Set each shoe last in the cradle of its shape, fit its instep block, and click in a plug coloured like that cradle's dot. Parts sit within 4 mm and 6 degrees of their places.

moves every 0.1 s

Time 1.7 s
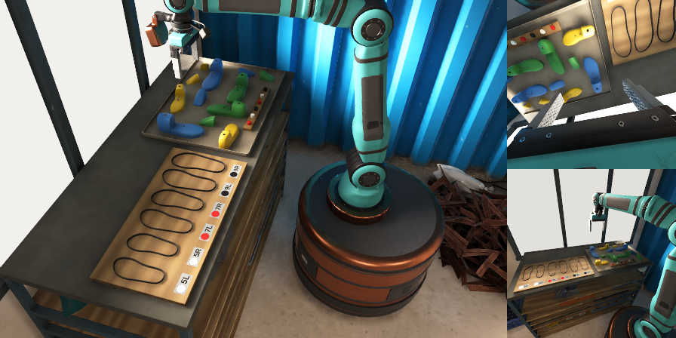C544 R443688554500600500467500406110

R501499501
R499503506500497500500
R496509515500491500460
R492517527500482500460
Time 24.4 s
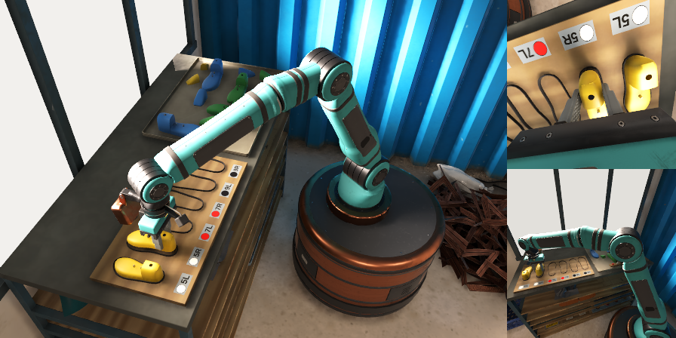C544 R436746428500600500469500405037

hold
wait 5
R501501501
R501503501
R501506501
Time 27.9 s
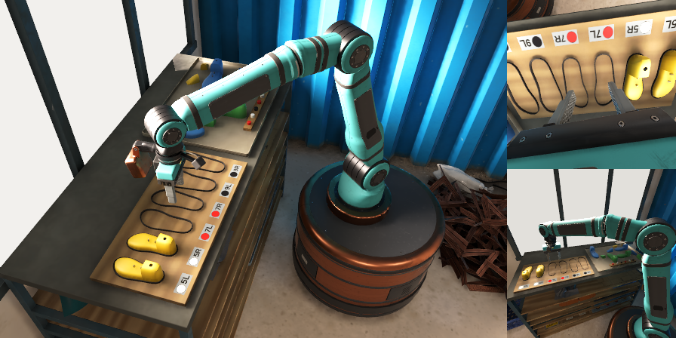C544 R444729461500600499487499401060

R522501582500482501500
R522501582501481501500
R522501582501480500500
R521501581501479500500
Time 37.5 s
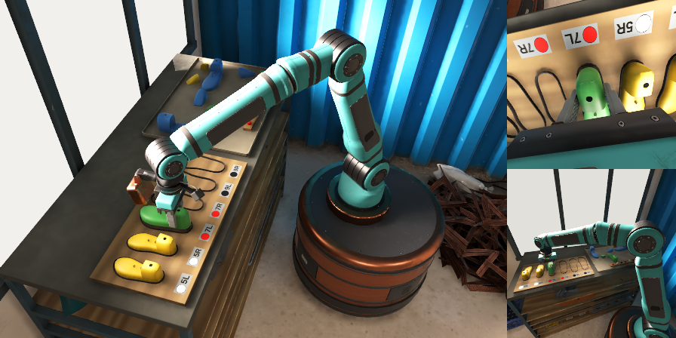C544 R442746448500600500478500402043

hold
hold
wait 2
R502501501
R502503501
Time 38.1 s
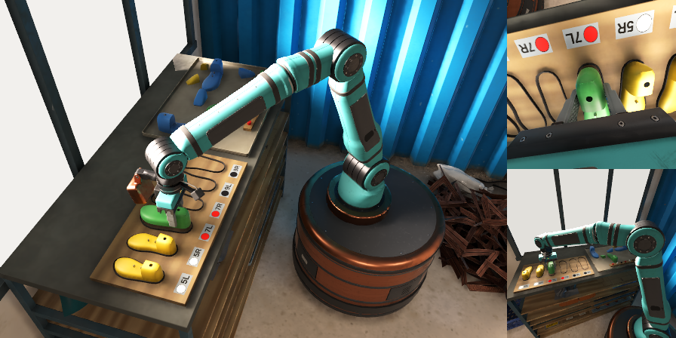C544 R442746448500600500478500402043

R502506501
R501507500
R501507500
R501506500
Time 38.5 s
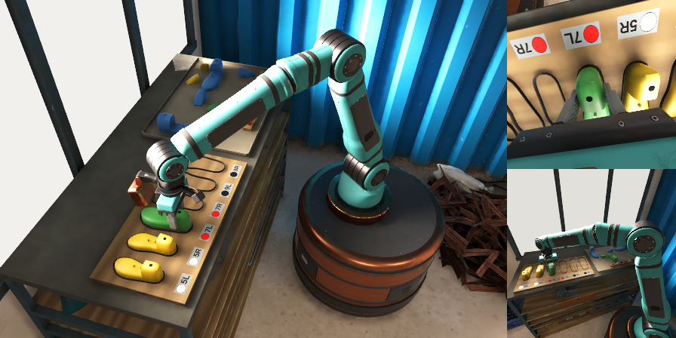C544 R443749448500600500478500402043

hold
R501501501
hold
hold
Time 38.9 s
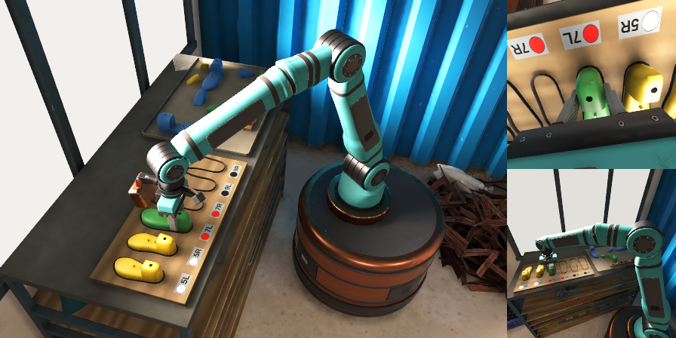C544 R443750448500600500478500402043

R501500501500500500514
hold
hold
R501498500
R501491500
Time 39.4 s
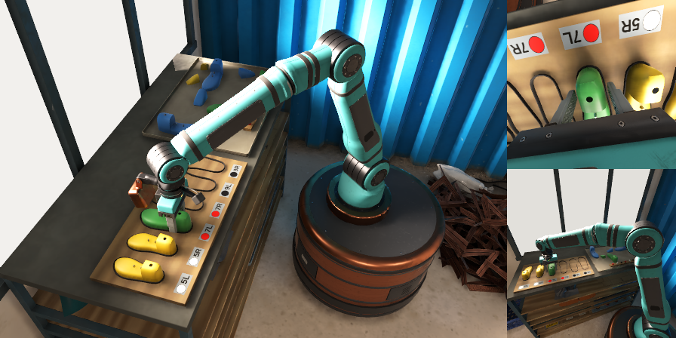C544 R443750448500600500478500402057

R501479500
R502464502
R503452505
R506450516
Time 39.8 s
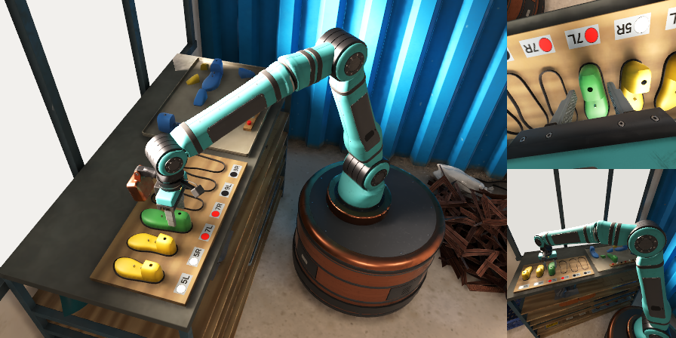C544 R443741449500600500478500402057

R510456534
R516468553500501500504
R521481569
R523491578500502500500
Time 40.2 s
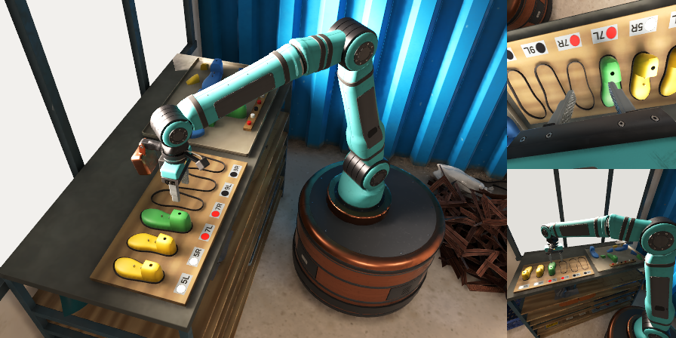C544 R446730463500600500478500403061

R525498581
R525501582500502500500
R525502582501502500500
R525503583501502500500
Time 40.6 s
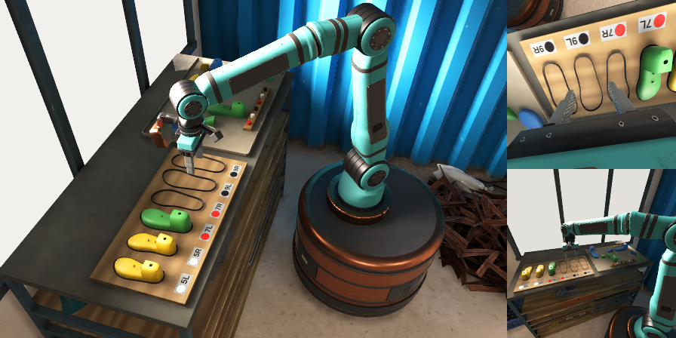C544 R454730490500600499476499403061

R525503583501502500500
R525503583501502500500
R525503583501503500500
R524503583
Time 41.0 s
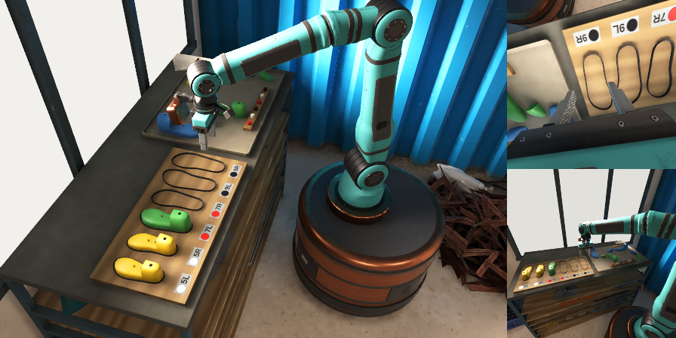C544 R461731518500600500473500404061

R524503583500503500500
R524502584
R525503584501502500500
R525503584501502500500
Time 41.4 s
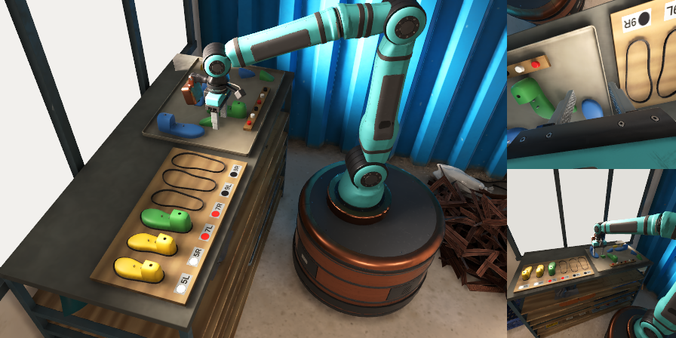C544 R468732545500600499470499404061

R525504583
R524505581501502500500
R522508578
R519511567
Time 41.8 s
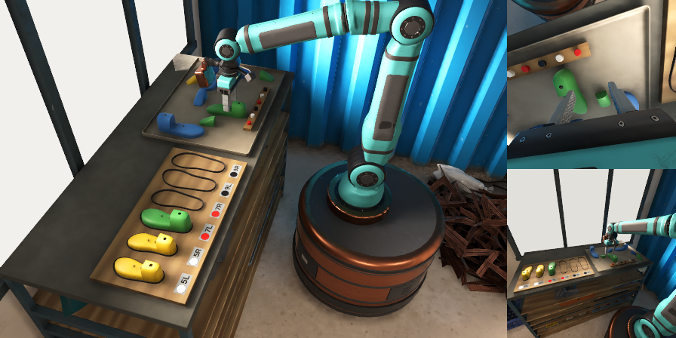C544 R476734572500600499468499405061

R515516550
R509514531
R505510515
R502504506
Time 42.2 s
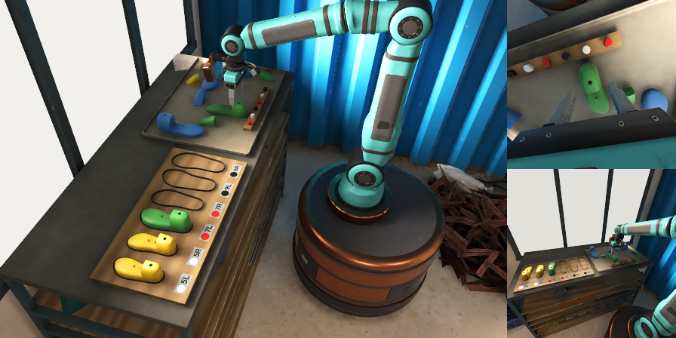C544 R479739585500600499468499405061

hold
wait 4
R500499499
hold
R500499499
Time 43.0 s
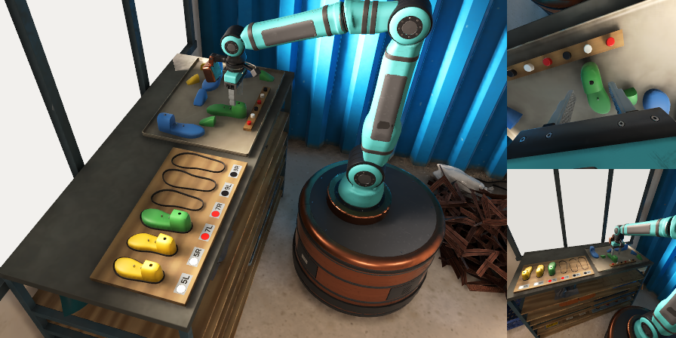C544 R479739586500600500468500405061

hold
hold
R501508500
R501517500
R501527500
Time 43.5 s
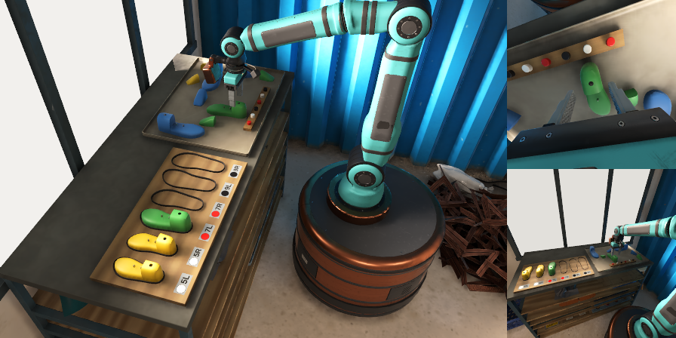C544 R479742586500600500468500405061

R501530499
R501527499
R501520499
R501511500
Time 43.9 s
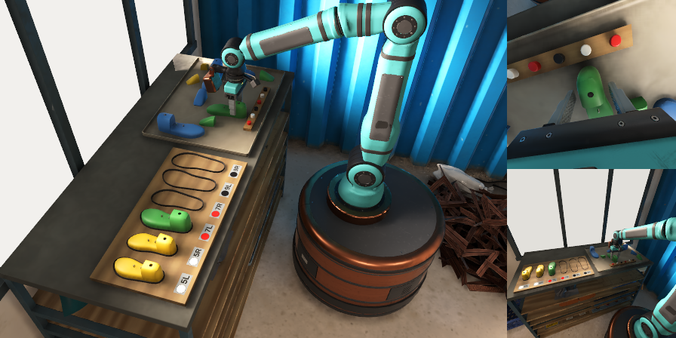C544 R479751585500600500468500405061

hold
hold
R500499500500501500468
hold
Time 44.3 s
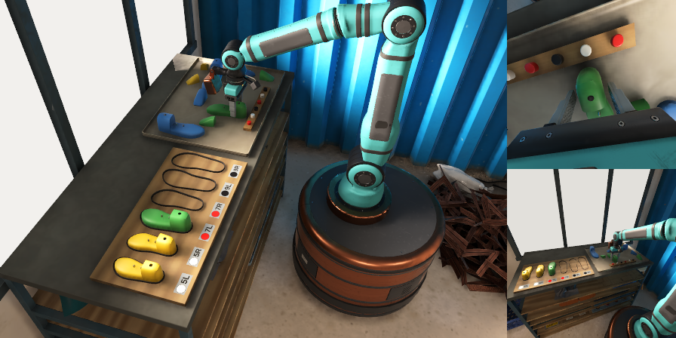C544 R479752586500600500468500405048

hold
R501499500
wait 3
R501487500
R500474498
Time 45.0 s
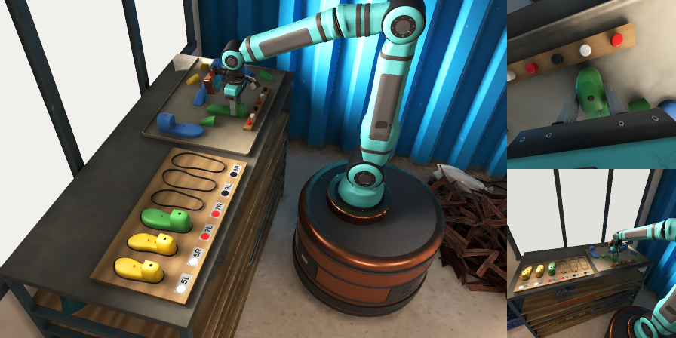C544 R479752586500600500467500405042

R498461490
R495457479
R489463459
R484473441
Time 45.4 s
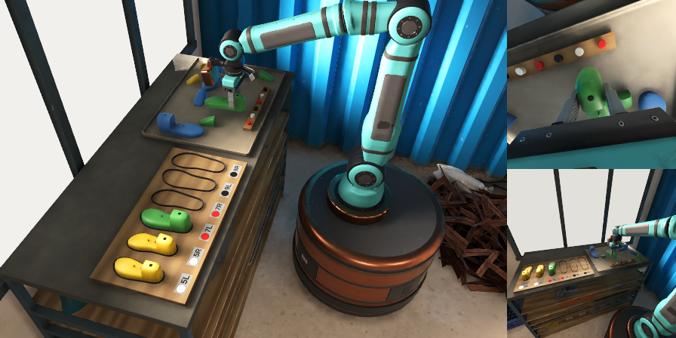C544 R478741582500600500467500405042

R480485427
R478495420
R477500418
R477502417499499501500
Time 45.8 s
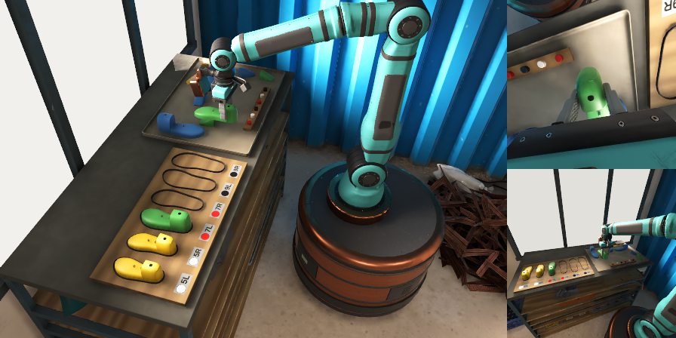C544 R471736555500600501467501405042

R477503417
R478503416
R478504417
R477503417
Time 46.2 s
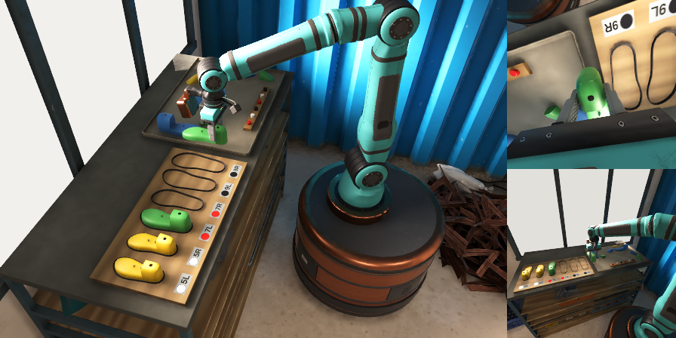C544 R464738527500600501468501405042

R477503417
R477503417499500500500
R477504417
R478505418
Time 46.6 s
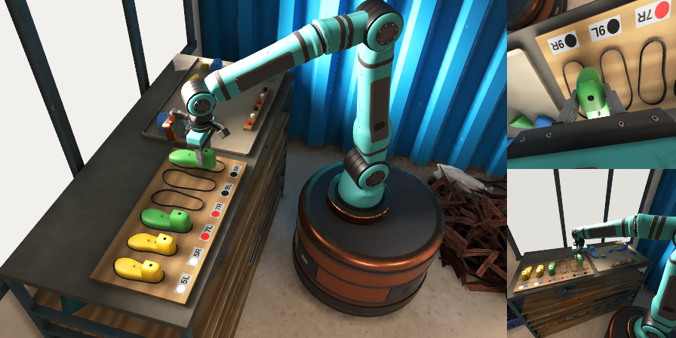C544 R456739500500600501468501405042

R478507421
R480510427
R484514443
R490516460
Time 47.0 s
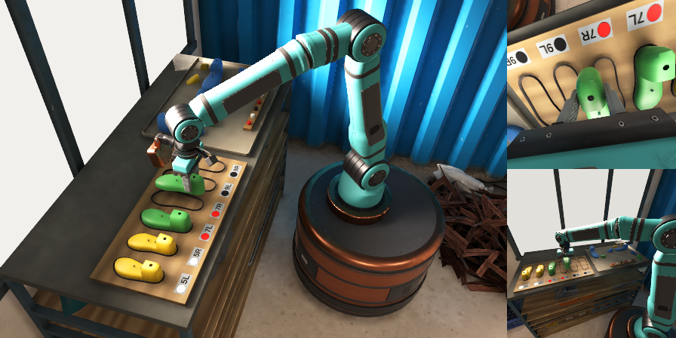C544 R450742475500600500469501405042

R495511479
R498506491
hold
hold
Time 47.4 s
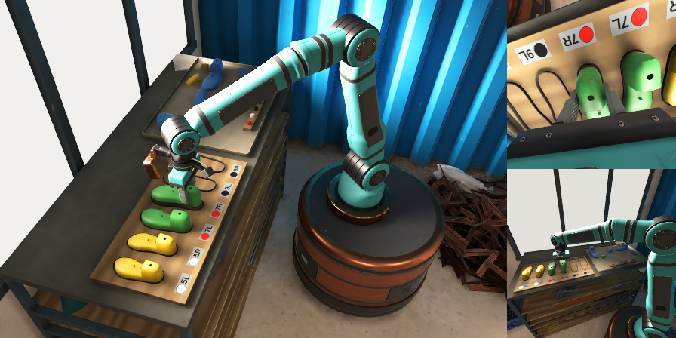C544 R448746470500600500468500405042

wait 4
R502497501
hold
hold
R501500501
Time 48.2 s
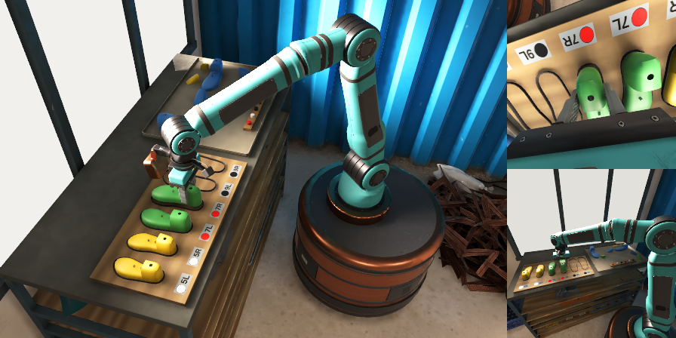C544 R449746470500600500468500405042

R501503501
R501506501
R501507501
R501507501
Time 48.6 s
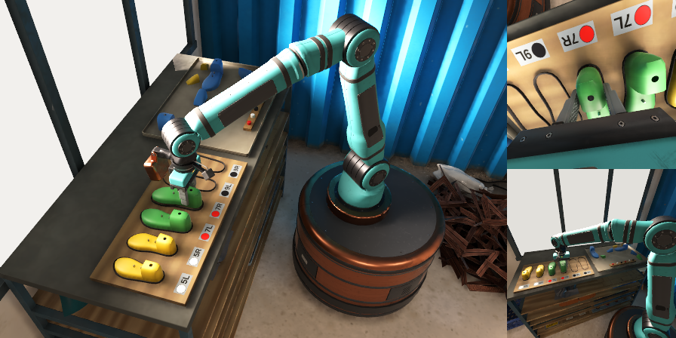C544 R449748470500600500468500405042

R501506501
R501504500
R501501500
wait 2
R501500500500500500514
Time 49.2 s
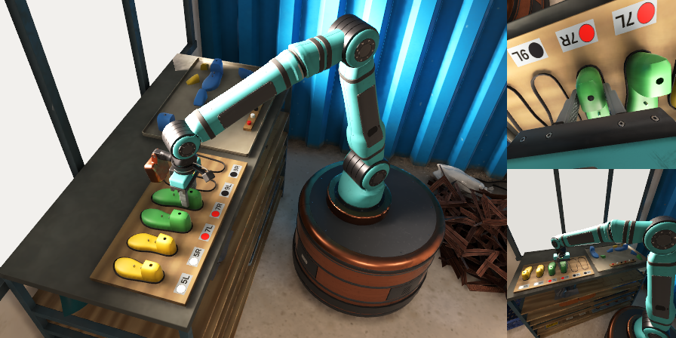C544 R449750470500600500468500405042

hold
hold
R501498501
R501491501
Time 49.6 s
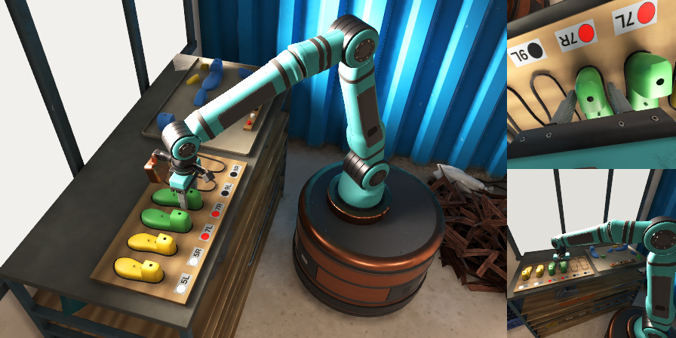C544 R449750470500600500468500405056

R501479501
R501464502
R502452505500499500500
R502450518500497500500
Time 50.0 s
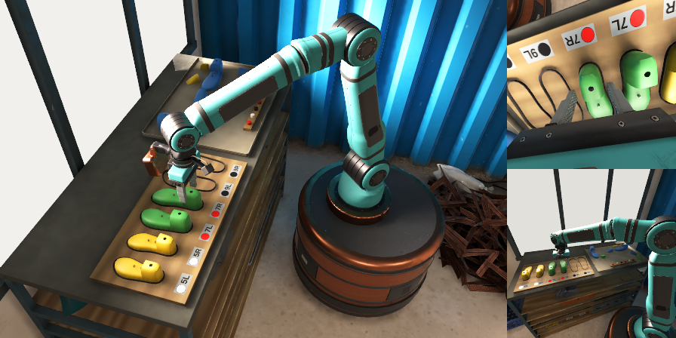C544 R448743470500600500468500405056

R503455536500494500500
R504467556500491500509
R505480572500487500500
R506490581500483500500
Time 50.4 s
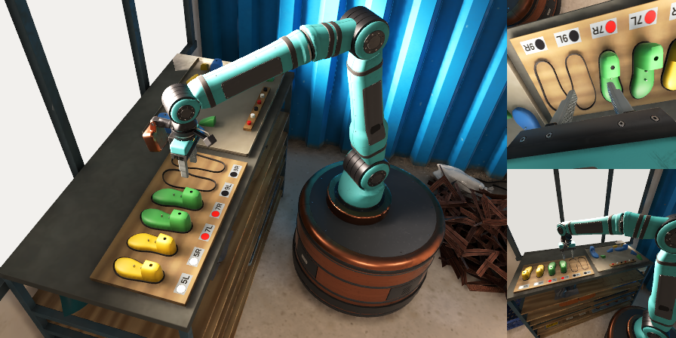C544 R449729486500600500477500403056

R506497585500480500500
R506500586500478500500
R506501586501477501500
R506501586501476501500
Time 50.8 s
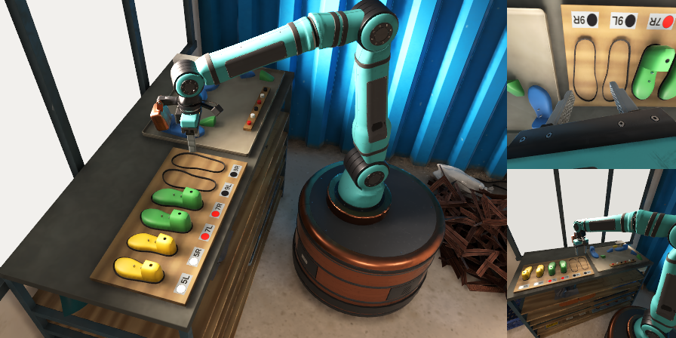C544 R450729514500600499501499400065

R506501586501475501500
R506502585501474500500
R506502585501473500500
R506502585501472500500
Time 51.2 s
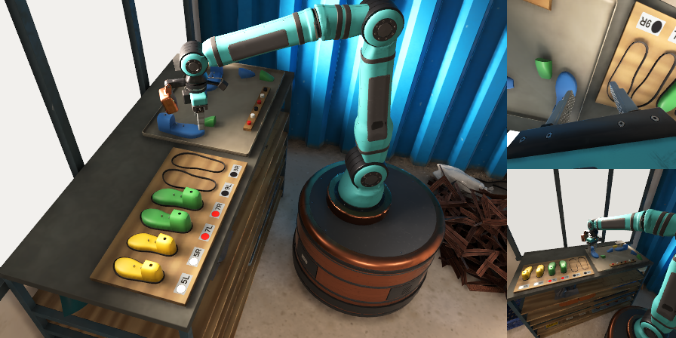C544 R451729538500600499526499404065

R506502585501471500500
R506502585501471500500
R505502585501472500500
R505502585501472500500
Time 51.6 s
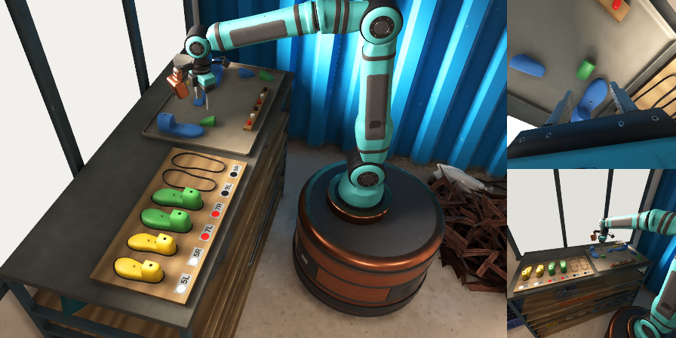C544 R452730570500600499559499419065

R505502586500472500500
R505502586500473500500
R505502586501474500500
R505502586501475500500
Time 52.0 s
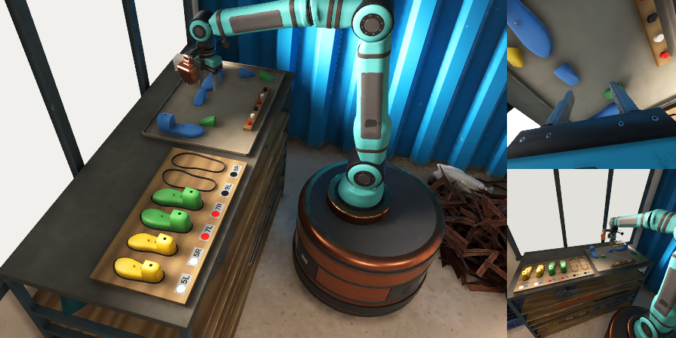C544 R453731598500600499581499442065

R505501586501475500500
R505502586501477500500
R505502586501479500500
R505505584501481500500
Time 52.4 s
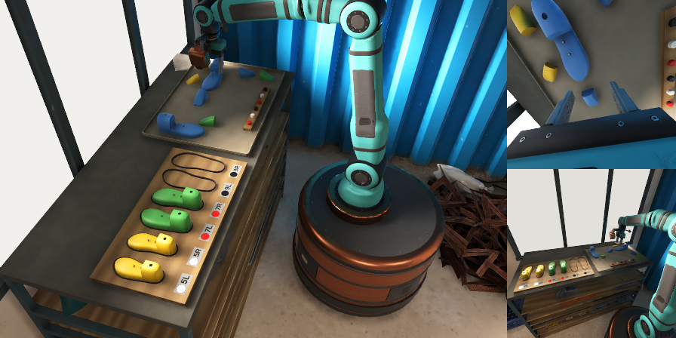C544 R454732626500600499594499466065

R505507581501483500500
R504511570501487500500
R503515552501491500500
R502514532501495500500
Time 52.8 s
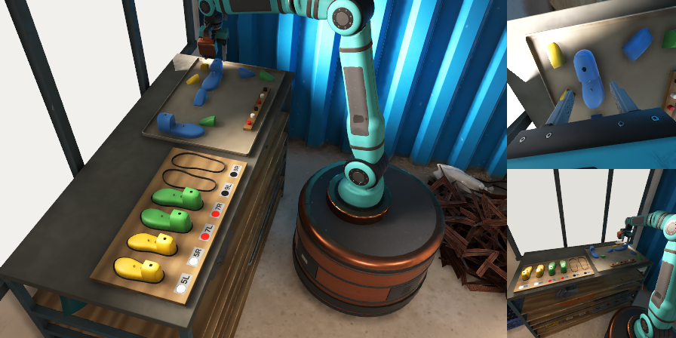C544 R455735650500600499598500482065

R501510515
hold
hold
hold
hold
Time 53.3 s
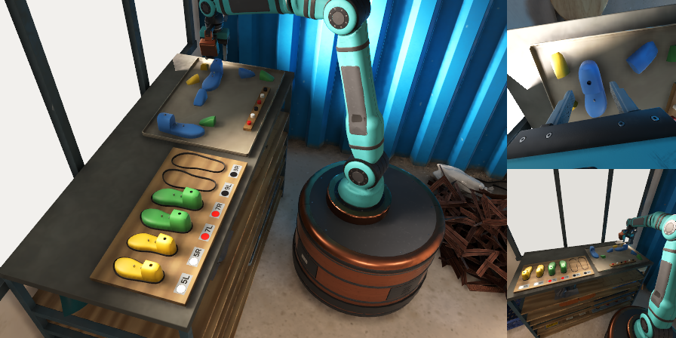C544 R455738654500600500599500484065

hold
R500499498
R500499497
hold
hold
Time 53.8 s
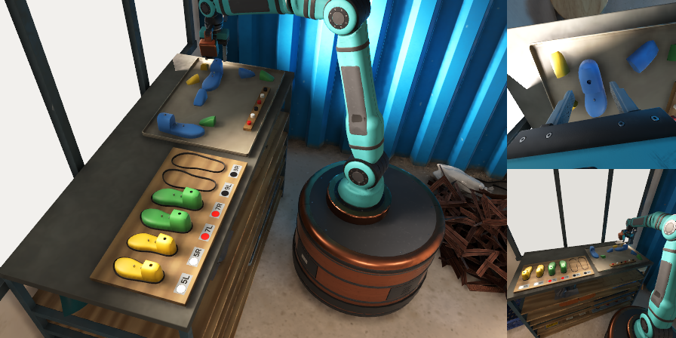C544 R455738654500600500599500484065

hold
hold
R500508499
R500518499
R500530499
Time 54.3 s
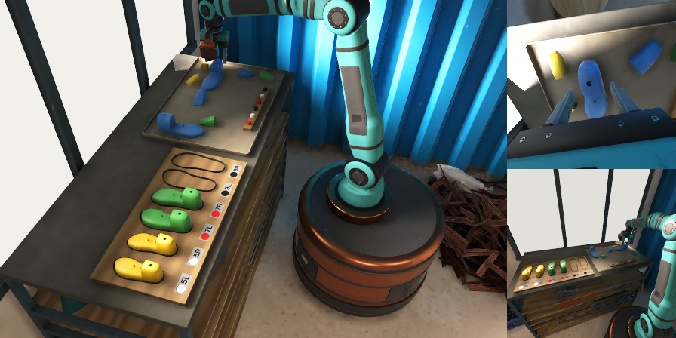C544 R455740654500600500599500484065

R500534500
R501530499
R501522499
R501511499
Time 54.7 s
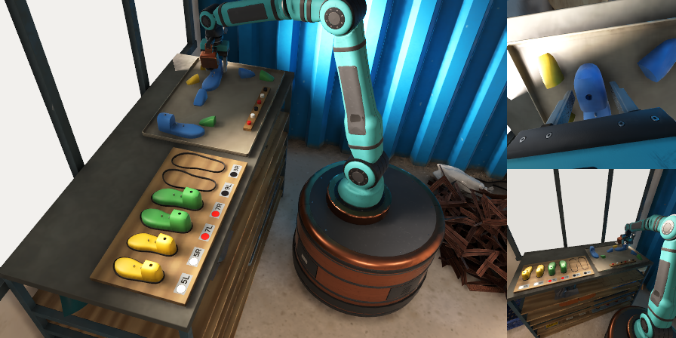C544 R455752654500600500599500484065

hold
hold
R500499499500500500468
hold
